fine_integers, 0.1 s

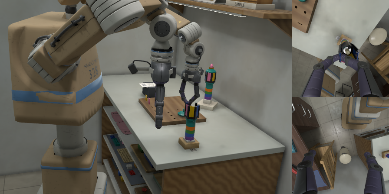R 313 -266 353, 0 0 -100, 0 100 0, 126, tips 0 -74 146, 0 74 147. L 468 237 205, -1 0 -100, 76 -65 -1, 0, tips 0 7 145, 0 -7 146. Base. Camera 269 -1119 701, 1 94 -34, 100 1 5
31286,-26568,35331,-12,-31389,-8,12610,0,-7440,14611,0,7364,14673,46784,23692,20472,-28475,-13164,155,0,0,716,14503,0,-702,14563,0,0,0

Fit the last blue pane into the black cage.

31269,-26565,35339,-11,-31385,-7,12610,0,-7436,14613,0,7360,14675,46851,23705,19928,-28483,-13180,135,0,0,-305,14019,0,953,13714,7,-2,0
